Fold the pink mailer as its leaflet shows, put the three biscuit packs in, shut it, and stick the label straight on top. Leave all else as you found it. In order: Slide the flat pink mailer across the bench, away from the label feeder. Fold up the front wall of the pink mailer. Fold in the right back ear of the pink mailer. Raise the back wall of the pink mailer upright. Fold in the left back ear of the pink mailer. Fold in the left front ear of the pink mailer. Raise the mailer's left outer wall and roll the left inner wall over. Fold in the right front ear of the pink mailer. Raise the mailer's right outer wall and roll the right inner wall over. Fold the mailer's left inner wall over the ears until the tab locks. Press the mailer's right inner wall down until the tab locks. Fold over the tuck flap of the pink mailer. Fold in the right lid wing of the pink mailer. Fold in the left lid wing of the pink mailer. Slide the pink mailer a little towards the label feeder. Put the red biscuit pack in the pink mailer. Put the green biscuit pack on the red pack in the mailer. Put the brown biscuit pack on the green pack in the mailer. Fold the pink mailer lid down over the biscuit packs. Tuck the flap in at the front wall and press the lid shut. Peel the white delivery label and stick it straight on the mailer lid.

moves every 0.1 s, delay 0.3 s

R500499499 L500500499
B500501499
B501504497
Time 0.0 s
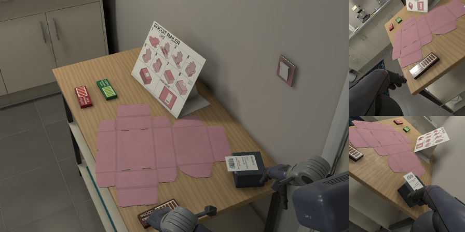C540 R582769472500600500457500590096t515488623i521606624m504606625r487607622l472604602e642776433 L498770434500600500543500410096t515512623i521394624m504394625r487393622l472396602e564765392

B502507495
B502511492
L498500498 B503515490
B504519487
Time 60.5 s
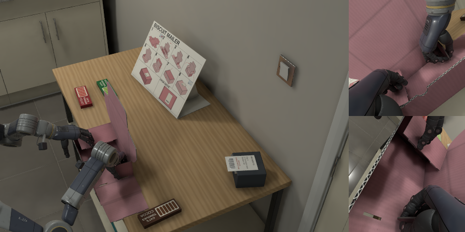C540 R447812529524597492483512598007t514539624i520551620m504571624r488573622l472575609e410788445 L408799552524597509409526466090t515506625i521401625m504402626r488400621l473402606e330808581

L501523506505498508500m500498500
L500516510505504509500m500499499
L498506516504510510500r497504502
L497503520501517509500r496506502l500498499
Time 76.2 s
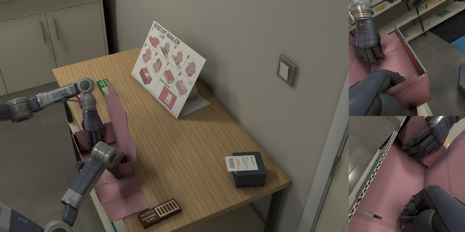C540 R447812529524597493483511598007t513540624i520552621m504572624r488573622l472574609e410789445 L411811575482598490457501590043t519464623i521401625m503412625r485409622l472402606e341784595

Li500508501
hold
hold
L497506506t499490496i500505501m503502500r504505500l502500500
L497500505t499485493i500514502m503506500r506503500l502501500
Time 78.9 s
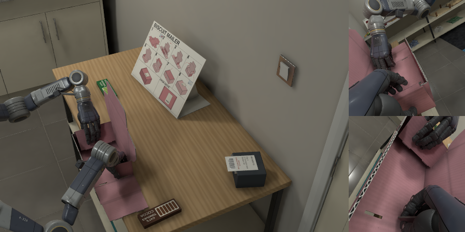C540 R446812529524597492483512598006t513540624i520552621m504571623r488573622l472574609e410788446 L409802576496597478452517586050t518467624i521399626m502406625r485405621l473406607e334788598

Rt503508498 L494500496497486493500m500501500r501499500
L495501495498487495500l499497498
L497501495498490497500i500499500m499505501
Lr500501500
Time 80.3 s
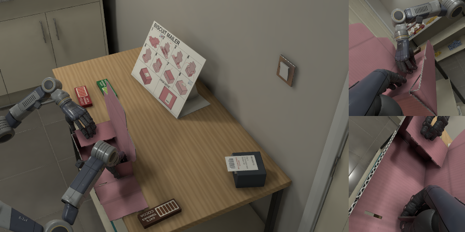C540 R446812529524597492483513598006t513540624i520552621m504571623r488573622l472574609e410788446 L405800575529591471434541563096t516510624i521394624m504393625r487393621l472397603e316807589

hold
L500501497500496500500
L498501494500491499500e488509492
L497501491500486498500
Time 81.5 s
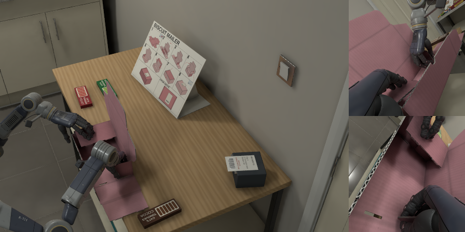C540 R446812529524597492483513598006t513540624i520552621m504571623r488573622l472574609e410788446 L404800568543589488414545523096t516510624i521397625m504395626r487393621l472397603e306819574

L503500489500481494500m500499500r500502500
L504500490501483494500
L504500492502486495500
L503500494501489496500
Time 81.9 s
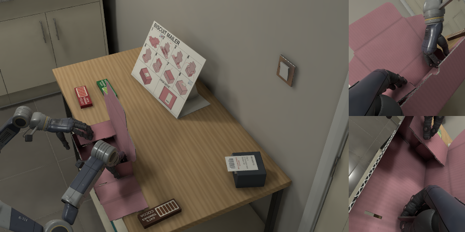C540 R446812529524597492483513598006t513540624i520552621m504571623r488573622l472574609e410788446 L405800563549587501413549498096t516510624i521397625m504395626r487394621l472397603e304824561

L503500497501491497500
L502500498501494498500
L501501499
hold
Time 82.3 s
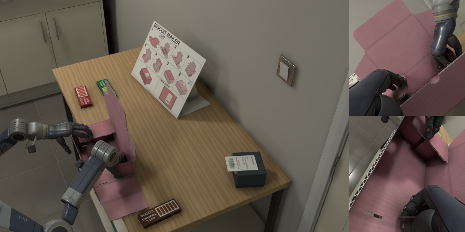C540 R446812529524597492483513598006t513540624i520552621m504571623r488573622l472574609e410788446 L407799560555582514420557479096t516510624i521397625m504394626r487395621l472397603e301825553

L501501500m500501500
hold
Lt502489501i500499500
Lt503480503
Lt503476502
Lt503478499
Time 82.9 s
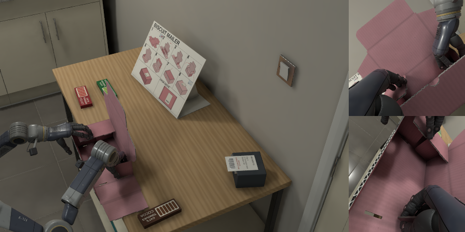C540 R446812529524597492483513598006t513540624i520552621m504571623r488573622l472574609e410788446 L407799559555582517422558476096t516510624i521397625m504394626r487395621l472397603e301826552

hold
Lt501492498
Lt501490498
Lt501486497
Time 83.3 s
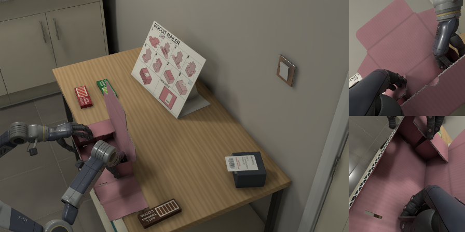C540 R446812529524597492483512598006t513540624i520552621m504571623r488573622l472574609e410788446 L407799559555582517422558476074t519484626i521396625m504394626r487395621l472397603e301826552

Lt501485497
hold
Lt500494500
Lt498502501
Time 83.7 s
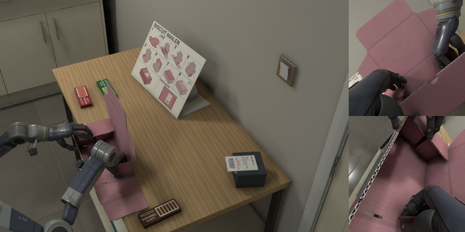C540 R446812529524597492483513598006t513540624i520552621m504571623r488573622l472574609e410788446 L407800559555582517422558476066t520476624i521396625m504394625r487395621l472397603e301826552

Lt497510502
L502501498499500503500t496516502
L504502495498500507500t496518501
L506503494498499510500t497513500
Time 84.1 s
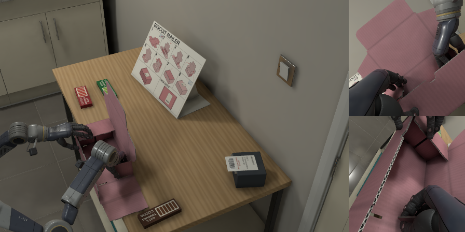C540 R446812529524597492483513598006t513540624i520552621m504571623r488573622l472574609e410788446 L407799559555582517422558476060t521470624i521396625m504394625r487395621l472397603e301826552

L507504493497498514500
L506504495497498516500m500501500
L504503498498499511500t500501500e527488519
hold
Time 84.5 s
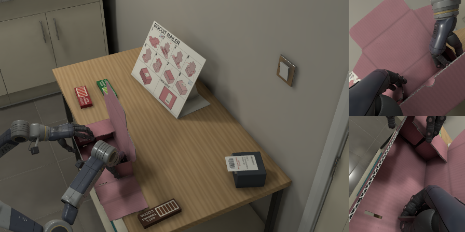C540 R446812529524597492483512598006t513540624i520552621m504571623r488573622l472574609e410788446 L408800558550585515418552475077t517487626i521396625m504394625r487395621l472397603e308824559

hold
L501500500500500500500
hold
hold
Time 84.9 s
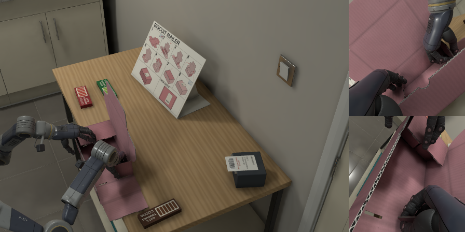C540 R446812529524597492483512598006t513540624i520552621m504571623r488573622l472574609e410788446 L409801556535593513411537472082t516492625i521396625m504394625r487395621l472397603e319819567

hold
hold
L501503500499499506500
L502505501499498512500
L503506503499497516500
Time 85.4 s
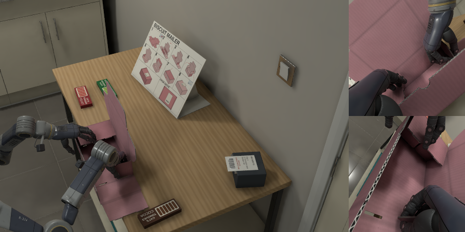C540 R446812529524597492483512598006t513540624i520552621m504571623r488573622l472574609e410788446 L409801556535593514412537472082t516492625i521396625m504394625r487395621l472397603e320819567

L503508506499497518500
L501507507500499518500
L500508508501500517500
L499511509501501515500
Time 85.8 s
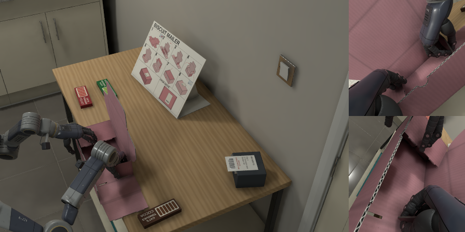C540 R446812529524597492483512598006t513540624i520553621m504571623r488573622l472574609e410788446 L409802557518597514407522469082t516492625i521396625m504395625r488394621l472397603e328815570

L499513510500500513500
L499514509499499510500
hold
hold
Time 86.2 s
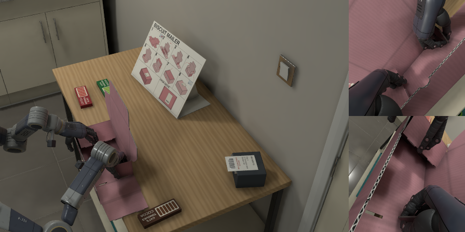C540 R446812529524597493483512598006t513541624i520553621m504571623r488573622l472574609e410788446 L408801558502598518404507473082t516492625i521396625m506393624r490393620l472397603e337808573

hold
L500508504494496500500t499499499i500506500m498507501r497508502l500503502
L501501502492495493500i500514500m498515501r497516502l500509504
L501497502493497490500i500513500l500509504
L499495501495499488500i500512500m499513501r498515501l500507503
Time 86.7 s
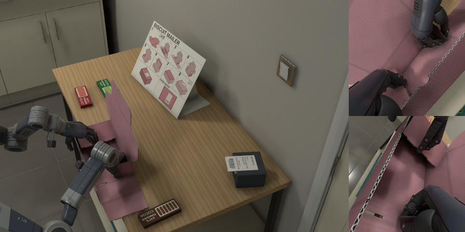C540 R446812529524597493483512598006t513541624i520553621m504571623r488573622l472574609e410788446 L408801558501598520404506474083t516492625i521396625m506393624r491393620l472397603e338807574

L500496500497499488500i500506500m500505500r498513501l500508502
L502497499498500489500i500504500m500505500r499505500
L503499499499501491500m500505500r500505500l500504501
L505500499499500494500r500504500
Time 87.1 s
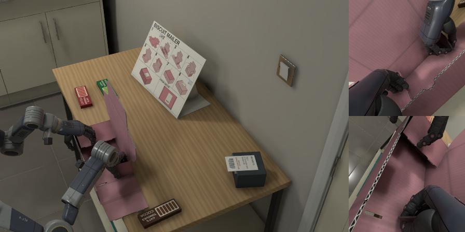C540 R446812529524597492483512598006t513540624i520553621m504570623r488573622l472574609e410788446 L409800558517598512406519471066t515491624i521412625m504408625r488406621l472406607e331812572

Rt502505499 L506500499499500497500
L506501499r500502500
L505501499r500501500
L505501499
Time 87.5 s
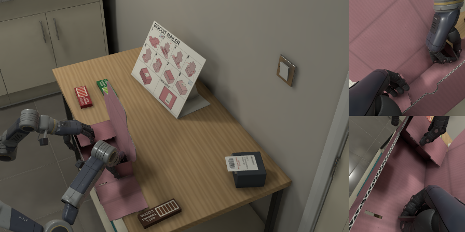C540 R446812529524597492483513598006t513540624i520553621m504570623r488573622l472574609e410788446 L411799558530595510410532471061t515491624i521416625m504415625r488414622l472413609e325816569

L504501499
Lt501498500
Lt501497500
Lt501496500
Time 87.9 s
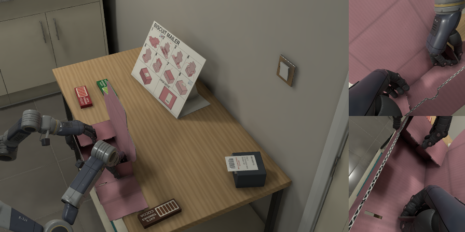C540 R446812529524597492483513598006t513540624i520552621m504570623r488573622l472574609e410788446 L413799558531595510410532471062t514493624i521416625m504415625r488416621l472413609e326816569

L501501500500500499500t502496500r500499500
L498499502502499495500t502495500
L496496506503498492500e482508496
L493495510503499491500e479509496
L492495514503499492500t499496500e478510494
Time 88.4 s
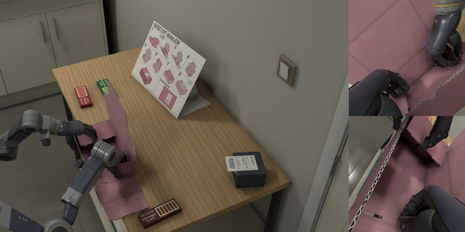C540 R446812529524597492483513598006t513540624i520552621m504570623r488573622l472574609e410788446 L413799558531595510410532471062t514493624i521416625m504415625r488416621l472413609e326816569

L493497514502500495500t499496500
L495498512
L498501509499500502500t498496500m499502500
L501503506498500505500
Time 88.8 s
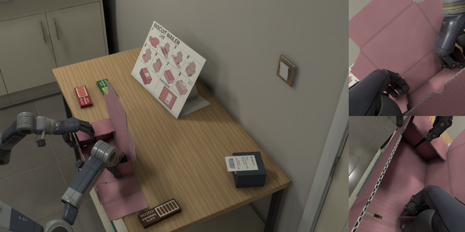C540 R446812529524597492483513598006t513540624i520553621m504570623r488573622l472574609e410788446 L410796562543589515416545471061t517491624i521416625m504415625r488415621l472413609e317820567

L503504501498500506500
L504506498499499505500t497497500
L505507496500499505500
L505508495500499506500m500503501
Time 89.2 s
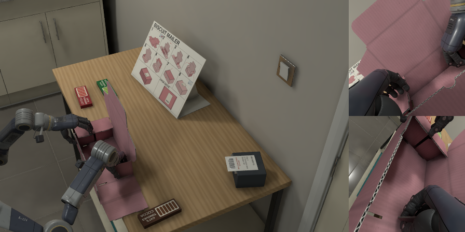C540 R446812529524597492483512598006t513540624i520553621m504570623r488573622l472574609e410788446 L409795566542590514415544472060t517490624i521416625m504414625r488415621l472413609e316820568

L506510494500499508500
L507511494500499510500t500496501m502503502
L506511495499500509500
Lt501496500
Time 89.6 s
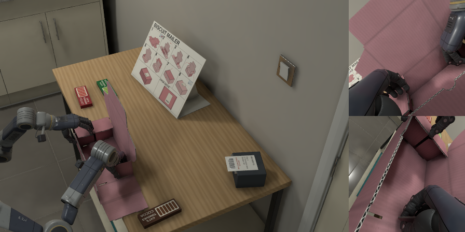C540 R446812529524597492483513598006t513540624i520553621m504570623r488573622l472574609e410788446 L409795565538591515414541470061t514491624i521416625m502415624r488415621l472413609e320818570

Lt502498500i500501500m503501502r500502500l500502500
Lt502493500i500505500m502502502r500506500l500506500
L504512496498502503500t502486499i500508500m502503501
L501508497497502495500t502485499i500507500
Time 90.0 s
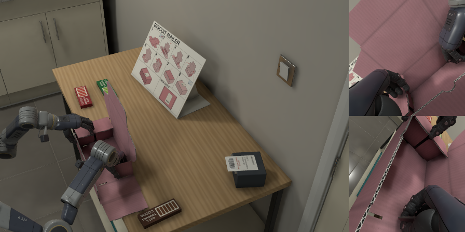C540 R446812529524597492483513598006t512540624i520552621m504570623r488573622l472574609e410788446 L410795565532593517412536469061t513491625i521416625m502416624r488415621l472413609e325815572

L497503499496502486500t502488499i500505500m502505502r500502500l500502500
L494500503495500481500t502495499i500501500m502506501r500504500l500504500
L492499507495497480500
L492499508495496482500t501500500i500498500
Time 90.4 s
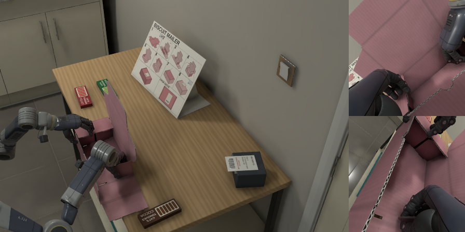C540 R446812529524597492483513598006t512540624i520552621m504570623r488573622l472574609e410788446 L410795565537592516414540469052t514486625i521423625m502415624r488421622l472419609e322817570

L492500510494496485500t499498500i500502500m500504500r500505500l500504500
L493501511493495489500t499499500i500502500m500503500r500504500
L494502511492495492500
L497502509492496496500m500501500r500502500l500502500
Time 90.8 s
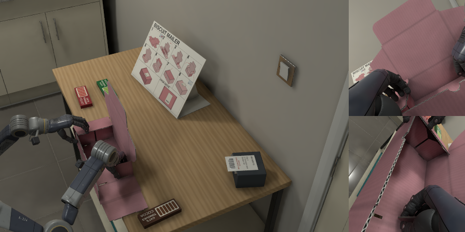C540 R446812529524597492483513598006t513540624i520553621m504570623r488573622l472574609e410788446 L407794567561579512429560463047t516484624i521424625m504420625r488424622l472423609e302826554

L499502506492497499500t499499500r500501500
L500502504495498500500t499500500
hold
hold
